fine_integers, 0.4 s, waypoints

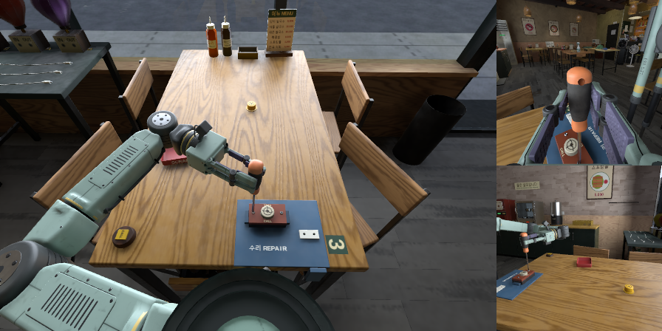R 541 -10 197, -49 -86 -10, -87 49 0, 32. Base. Head 0 50. Camera 233 0 598, 64 0 -77, 0 -100 0
54139,-1003,19684,8699,-15019,7906,3233,0,0,0,5,8718

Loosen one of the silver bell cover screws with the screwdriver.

54158,-950,19690,10135,-17494,6877,2885,3,3,2,-1,8716
